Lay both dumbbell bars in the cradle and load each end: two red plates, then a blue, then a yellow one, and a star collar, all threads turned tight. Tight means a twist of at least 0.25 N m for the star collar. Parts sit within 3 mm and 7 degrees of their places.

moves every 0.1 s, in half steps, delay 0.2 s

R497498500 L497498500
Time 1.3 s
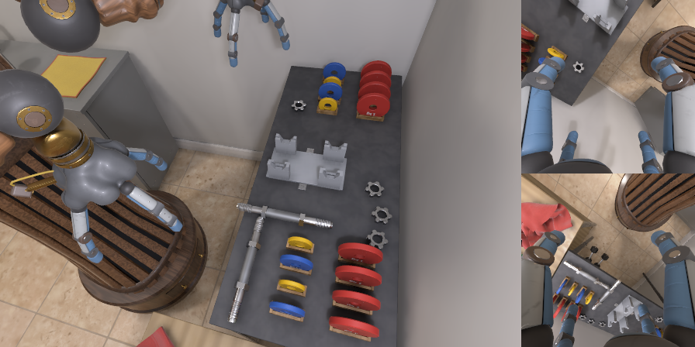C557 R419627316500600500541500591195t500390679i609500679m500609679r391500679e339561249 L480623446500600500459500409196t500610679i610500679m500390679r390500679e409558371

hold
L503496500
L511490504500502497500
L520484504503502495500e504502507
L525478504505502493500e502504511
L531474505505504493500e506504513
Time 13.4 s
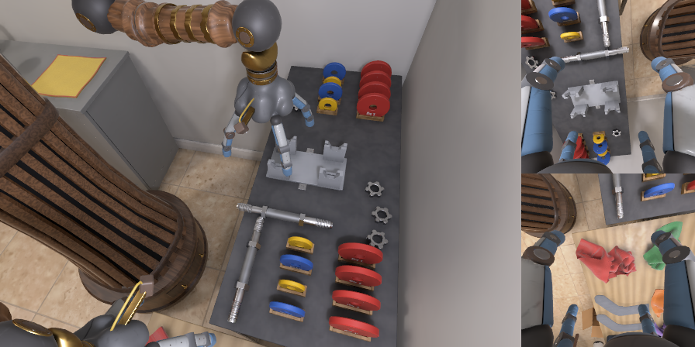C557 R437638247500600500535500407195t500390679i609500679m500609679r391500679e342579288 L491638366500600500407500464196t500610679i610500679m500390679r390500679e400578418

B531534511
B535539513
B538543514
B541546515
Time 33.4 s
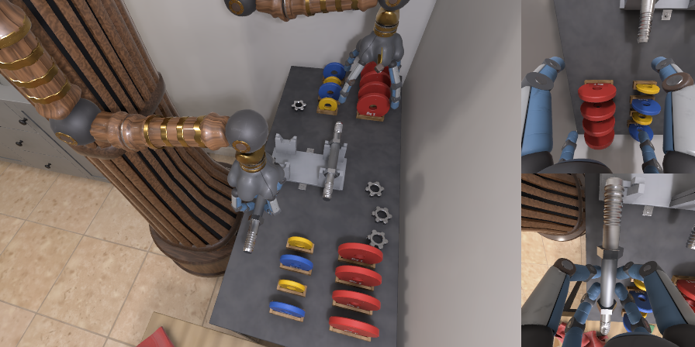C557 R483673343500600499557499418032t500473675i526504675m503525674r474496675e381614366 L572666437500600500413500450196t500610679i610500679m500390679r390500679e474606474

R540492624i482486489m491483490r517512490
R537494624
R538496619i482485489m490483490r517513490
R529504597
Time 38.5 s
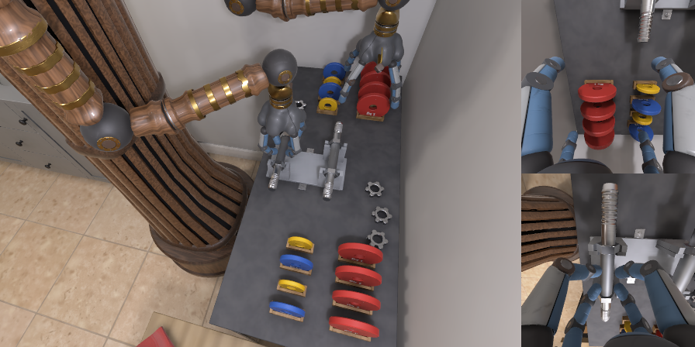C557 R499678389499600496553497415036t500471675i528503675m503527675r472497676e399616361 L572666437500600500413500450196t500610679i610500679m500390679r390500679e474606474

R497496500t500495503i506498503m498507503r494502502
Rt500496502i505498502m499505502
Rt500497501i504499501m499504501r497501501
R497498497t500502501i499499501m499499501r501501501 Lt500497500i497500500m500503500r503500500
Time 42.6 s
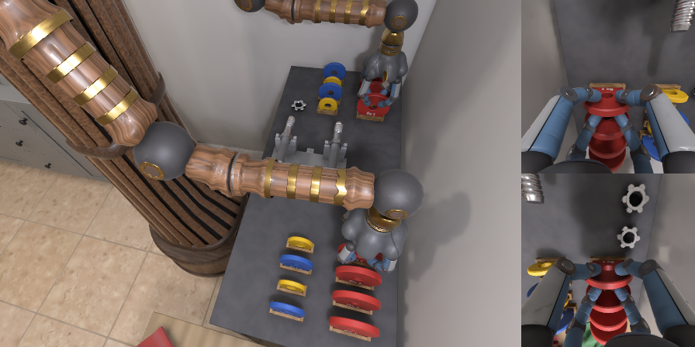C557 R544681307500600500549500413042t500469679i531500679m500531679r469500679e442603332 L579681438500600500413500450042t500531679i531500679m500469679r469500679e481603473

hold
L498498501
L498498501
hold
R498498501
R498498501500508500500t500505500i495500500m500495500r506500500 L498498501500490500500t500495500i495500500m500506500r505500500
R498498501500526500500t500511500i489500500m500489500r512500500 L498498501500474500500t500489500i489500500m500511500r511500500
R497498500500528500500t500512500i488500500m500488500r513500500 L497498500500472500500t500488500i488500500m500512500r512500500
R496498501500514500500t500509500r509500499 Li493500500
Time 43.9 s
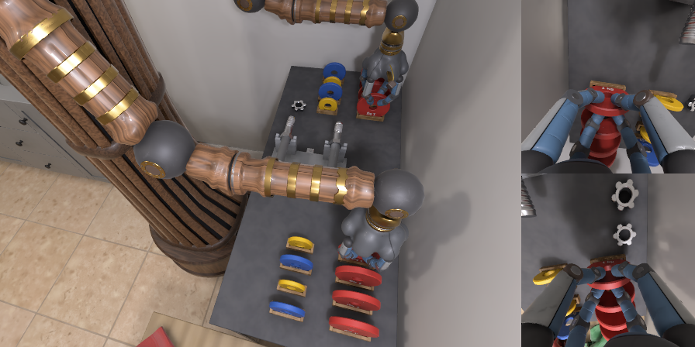C557 R544681307500600500535500406020t500479677i522497678m499519676r479502678e442603333 L579682438500600500422500438020t500521677i523502678m499481677r478498678e481603472

R498490501i479506487m502482489r521494487 L498490501t500486491i477495485r522505486
R497484500i482508489m503482489r518491489 L497482503i480493488m503519488r519508489
R497474500t500511493i484509491m504485491r515490491 L496464501i482492489
R497462500t500514492i482510489m504482489r518489489 L496446501i482491489r519510489
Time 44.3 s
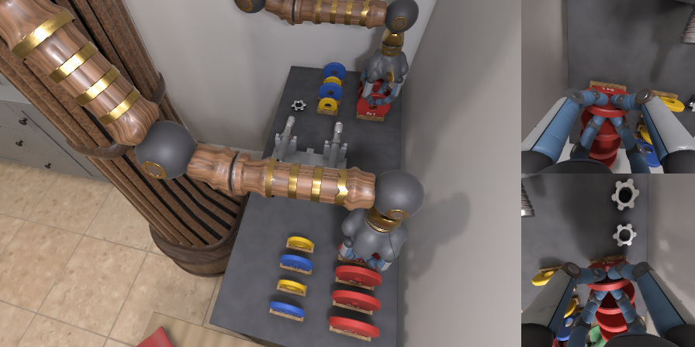C557 R544682307500600500535500406016t500481676i518495675m498517675r483505675e442603333 L580682438500600500422500438016t500519676i518505675m498483675r482495675e480603472

R496454501 L482434500m504519488r519510488
R495444504t500514491r518488488 L458442497500498500500
R488448513i482511489m505482488r518487488 L422464494t500486491i482490489m505519487r519511487
R480464528 L393488493
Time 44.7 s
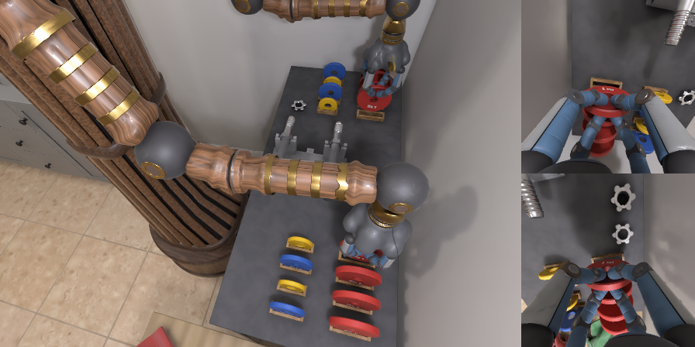C557 R544675307500600500535500406016t500481676i517495675m497517675r483505675e442604333 L577672438500600500422500438016t500519676i518504675m497483675r482496675e478604472

R466484546 L374500490i482489489m506519487r519513487
R456494562i482512489m507482488r518486488 L369502490
R451502572 L369502490
R451504575r518484488 L369504490i483488489m507519488r519514488
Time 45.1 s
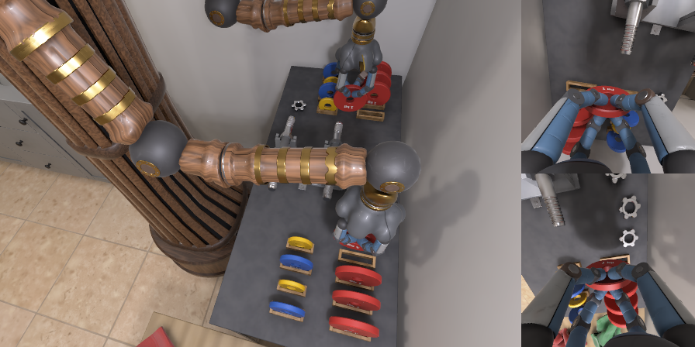C557 R539669315500600500535500406016t500481676i517496675m497517675r483504675e437606336 L554670436500600499422500437016t500519676i518504675m497483675r482496675e458612471

R453506571t500515490i482513488 L370504489
R457506567 L370504489i483487489r519515488
R466508559i482514488m508482488r518483488 L386506486e395496480
R481510548 L411512480t499485491i483486489m508519488r519516487
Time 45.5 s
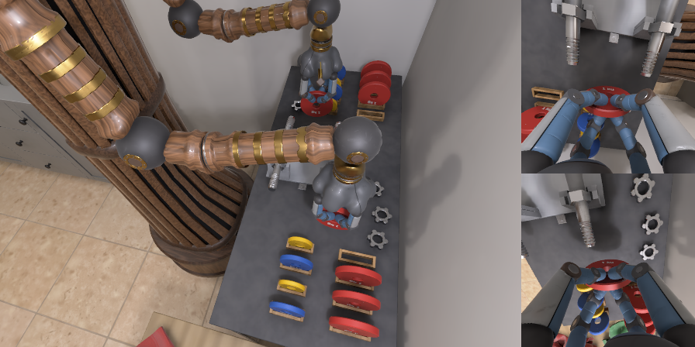C557 R529672330500600500535499406016t500481676i517496675m497517675r483504675e427611344 L526672434501600499422500437016t500519676i518504675m497483675r482497675e431616468

R495510534 L443512478
R500506518t499516490i482515489m509482489r518482488 L472510480
R501500510 L492504488t499485490i483485489m509519487r519517487
hold
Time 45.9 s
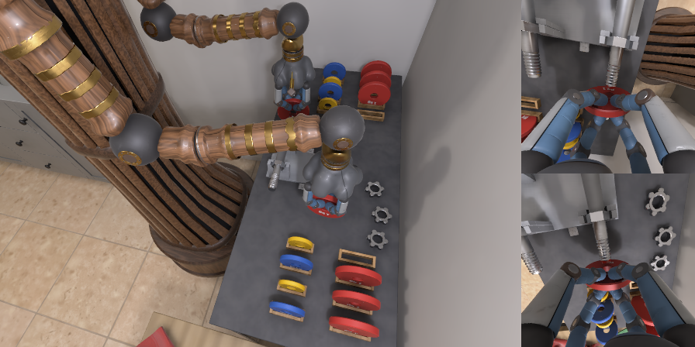C557 R526675340500600500535500406016t500481676i517496675m497517675r483504675e422613348 L509675430500600500422500437016t500519676i518504675m497483675r482497675e411614465

Rt499516490i483516489m510482488
hold
L496492501t499485490i483484489m510519487r519518486
Rt499516490m511481488
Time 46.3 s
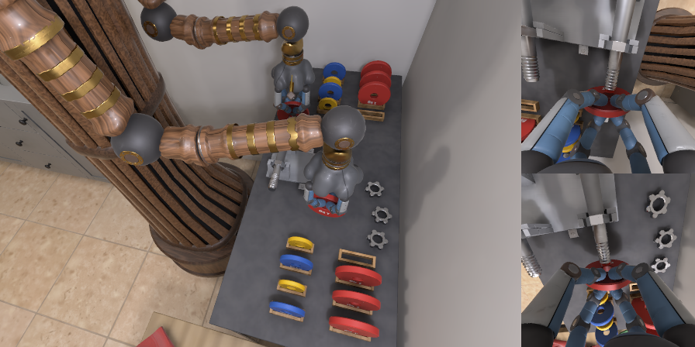C557 R526676340500600500535500406017t500481676i517497675m497517675r482504675e422613348 L509676429500600500422500437016t500519675i518503675m497483675r482497675e411614465

Lt499485490m511519487
R500494503500496500500t499516489i483517488m512481487 L499494498502504499500t499485491r519518487
R500494506500494500500 L497494497502506499500t499485490i483483489
R501494510500490500500 L495494491500510500500t499484490m512519487
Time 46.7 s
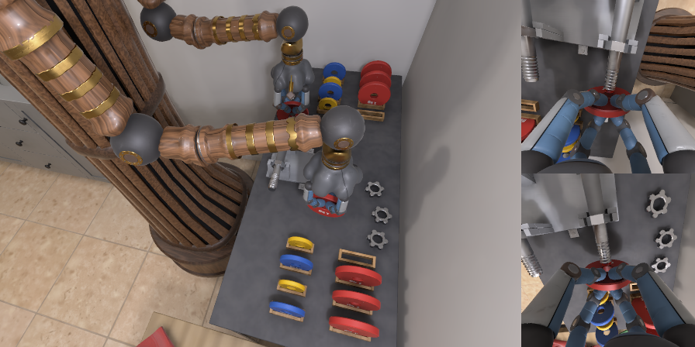C557 R526676340500600500536500407017t500481676i517497675m497517675r482504675e422613348 L509676428500600500421500438017t500519675i518503675m497483675r482497675e411614465

R500494516500488500500 L492494485500512500500t499484490
R504494526500490500500t499516490i483518488m513481487 L489492475502510499500t499484490
R508492533500494500500t499516490 L488492468t498485491m513520487
R509492540t499516490m514481487 L487494461500502500500t498485491i484483489
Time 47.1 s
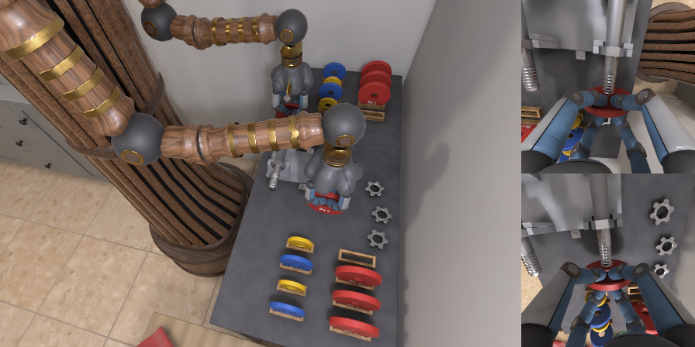C557 R527676343500600500543500410016t500481675i517497675m497517675r482504675e422612348 L508676426500600501417500444017t500519675i518503675m497483675r482497675e411614465

R510496547t499516490 L487494461t498485491
R510494545t499516490m515480487 L487494461t498485490
R510494545t498516490 L487494461t498485490m514520486
R509496543t498516489 L487494461t498484490
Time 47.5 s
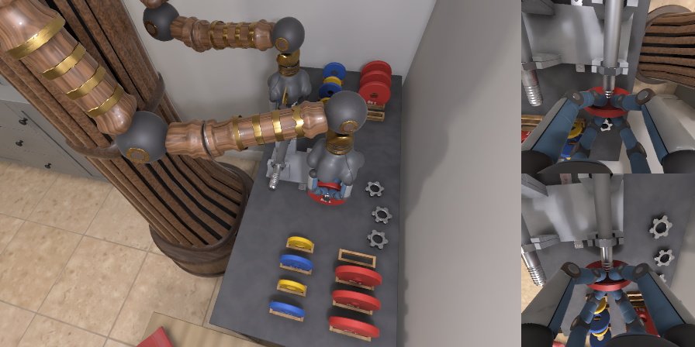C557 R529676351500600499544500410016t500481675i517497675m497518675r482504675e425612349 L505676417500600501417501445017t500519675i518503675m497483675r482497675e413615465

R509496540t498516489m516480486 L487494461t498485490
R506494534t498516489 L489494467t498485490m515520486
R505494524t498516489 L491494478t498485490
R501494513t498516489 L494492490t498484490
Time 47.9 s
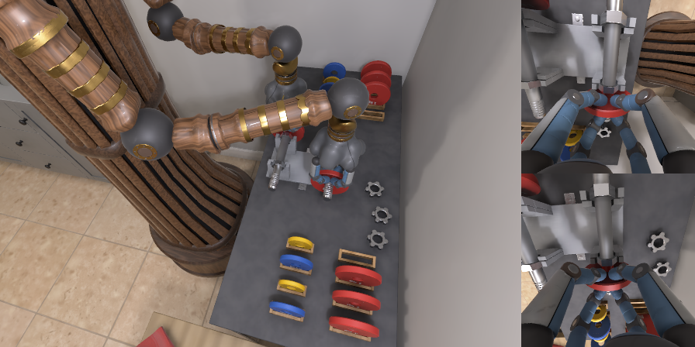C557 R532676360500600499544500410016t500481675i517497675m497518675r482504675e428611350 L503676409500600502417501445017t500519675i518503675m497483675r482497675e415615465

Rt498516489m517480486 Lt498485490m516520486
Rt498516489 Lt498484490
Rt498516489 Lt498485490
R497502500t499512492i486509491m509484489r515490491 L498500501t498488493i486491492m508517490r516510491
Rt500504498i495504498m504495498r505496498 Lt499496498i496496498m504505497r505504497
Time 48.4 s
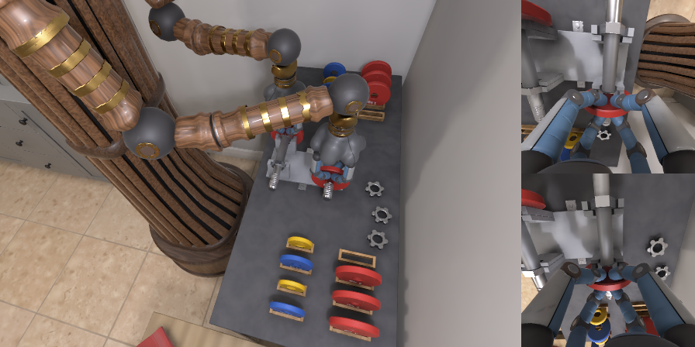C557 R532676362500600500544500410017t500481675i517497675m497518675r482504675e428611350 L502676407500600501417501445017t500519675i518503675m497483675r482497675e416615465

Rt500499500i501500500m500501500r499500500 Lt500501500i501500500m500499500r499500500
Rt500499500m500502500r498499500 Lt500501500i502499500
Rt500498500i502502500m501502500r498499500 Lt500502500i502499500m501498500r498501500
Rt500498500i503502500m501503500r498498500 Lt500502500i503498500m501498500r498502500
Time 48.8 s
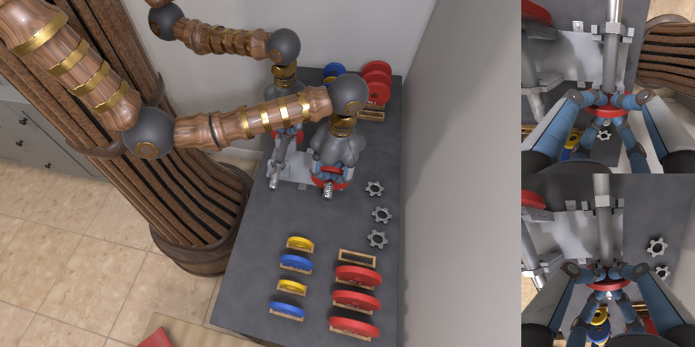C557 R532676362500600500544500410018t500480675i518496675m497518675r482505676e429611350 L502676407500600501417501445018t500520676i518504675m496482675r481496676e417615465

Rt500496500i505502500m501504500r496498500 Lt500504500i504498500m502496500r496502500
Rt500496500m501504500r496498500 Lt500504500i504498500m501496500r496502500
R498498501r496499500 Lt500502500i504499500
Ri504501501m501503501r496499501 Lt500499500i501500500m500499500r499500500
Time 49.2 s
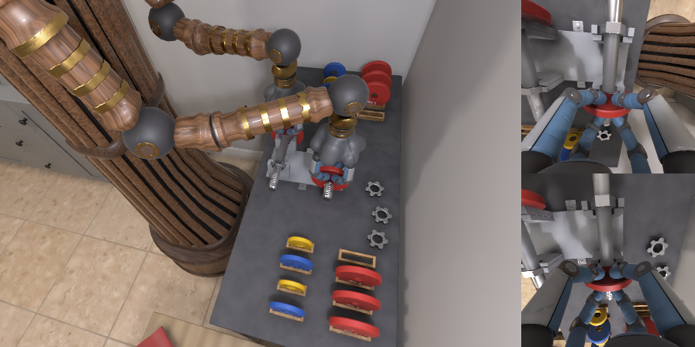C557 R532676362500600500544500410024t500477675i521497675m497521675r479504675e429611350 L503676407500600501417501445024t500523676i521503675m497479675r478497676e417615465

R498496501t500497502i505502502m502505502r495498502 Lt500502501i503499501m501496501r497501501
R497490500t500496503i506502503m502506503r495498503 L498488501t500504502i505499502m502494502r496501502
R499478498t500496503r496498503 L501474502499500498500t500505502i506498503m502494503r495502503
R501454492t500497502i503501502m501503502r497499502 L512448508498504491500t500504502m502495503
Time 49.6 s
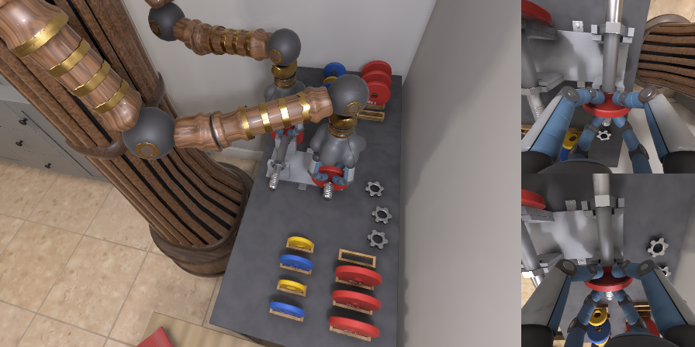C557 R532676362500600500544500410031t500474676i525498676m498525676r474503676e429611350 L503676407500600501417501445029t500525676i524502675m497476676r475498676e417615465

R501434483i502501501m501502501e511496485 L527430519495506483500t500503501r497501501
R502434463500498500500r499499500 L550434533495506476500t500502501i502499501
R505444439t500499500 L573452547493504471500m500499500
R508466418500498500500i501500500 L593474557494500478500
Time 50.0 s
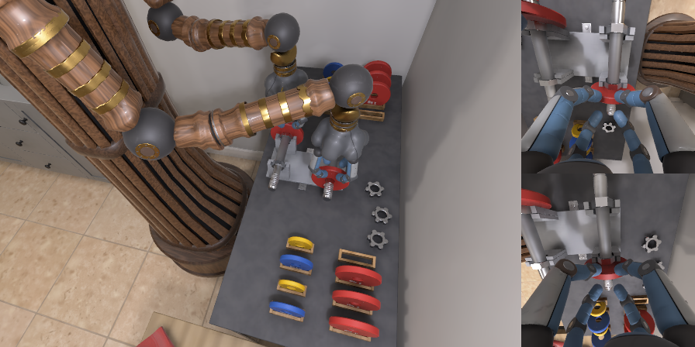C557 R533667360500600500544500410040t500470679i530500679m500530678r470501679e429611349 L506666409507600499415505447041t500530678i530500678m500470679r470499678e415615465

R512486402500498500500 L605492562495496486500
R512498396500498500500 L612500564496494493500
R513500393498498501500 L611500565499494498500
R511502394498498501500 L609502564
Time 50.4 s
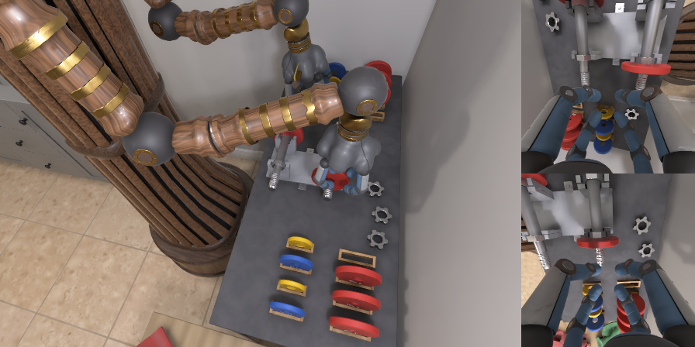C557 R534660343501600500546500411042t500469679i531500679m500531679r469500679e432610344 L526660420522597494417516447042t500531679i531500679m500469679r469500678e418615466

R510506396499496498500 L608506562
R508518400 L606514564501500502500
R509528401 L606522564501502507500
R509532407500498500500 L604526561505506517500
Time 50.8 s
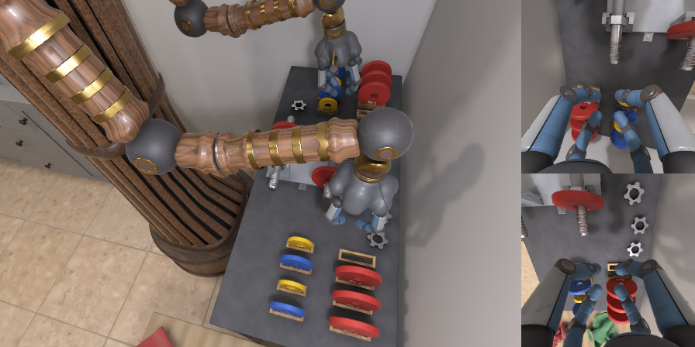C557 R537661320500600500548500412042t500469679i531500679m500531679r469500679e435607337 L551661433522597494418515445043t500531679i531500679m500469679r469500678e438615469

R508532416 L600528559507508523500e641458504
R507536435 L586532547507506523500e628454491
R504540456 L566538530506506519500
R499542477 L537544524505504512500
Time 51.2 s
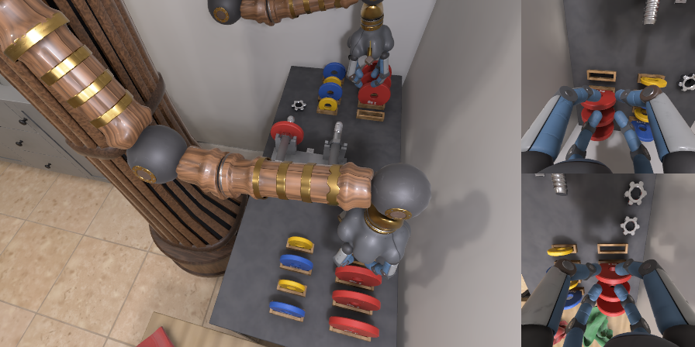C557 R540668299500600501549501413042t500469679i531500679m500531679r469500679e440604330 L574667447510599497415507448043t500531679i531500679m500469679r469500678e465609473

R495542494 L511548512
R494534502 L497540503
R497520503499498498500 L496526501
R498510501 L497512500
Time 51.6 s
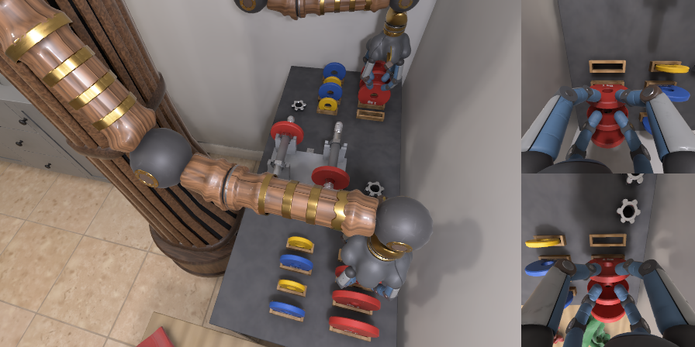C557 R540678293500600501549501413042t500469679i531500679m500531679r469500679e441603328 L584678452499600500413499451043t500531679i531500679m500469679r469500678e481603472

L499504498
L499500498500500500500
hold
R498498501500502500500t500502500i499500500m500499500r502500500 L496498501500498500500t500498500i499500500m500502500r501500500
